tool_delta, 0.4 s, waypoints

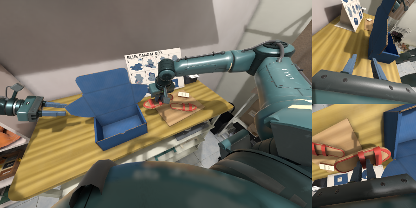R 14 377 416, -11 95 30, -93 1 -37, 14. L -436 364 326, 79 50 36, 43 -2 -90, 44. Base. Head -25 45. Camera 522, 0 71 71, 100 0 0

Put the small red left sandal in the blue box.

R512655491500500501493 L500500500 B500500500
